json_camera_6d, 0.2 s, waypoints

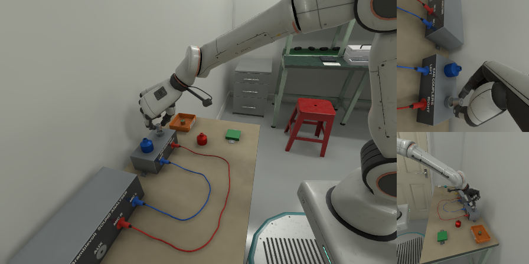R -157 -29 725, -20 46 87, -85 35 -38, 8, tips 21 45 176, 23 85 178, 10 64 89, -14 60 80, -31 59 72. Base. Camera 521, -6 -80 -59
{"arm": {"position": [-0.157, -0.029, 0.725], "rotation": [0.482, 0.816, -0.319, -0.854, 0.355, -0.381], "gripper": 0.008, "thumb": [0.021, 0.045, 0.176], "index": [0.023, 0.085, 0.178], "middle": [0.010, 0.064, 0.089], "ring": [-0.014, 0.060, 0.080], "little": [-0.031, 0.059, 0.072]}, "base": [0.000, 0.000, 0.000]}

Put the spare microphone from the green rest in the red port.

{"arm": {"position": [-0.158, -0.026, 0.726], "rotation": [0.482, 0.816, -0.319, -0.854, 0.355, -0.381], "gripper": 0.000, "thumb": [0.022, 0.057, 0.173], "index": [0.024, 0.074, 0.175], "middle": [0.009, 0.064, 0.089], "ring": [-0.015, 0.060, 0.080], "little": [-0.031, 0.059, 0.072]}, "base": [0.000, 0.000, 0.000]}
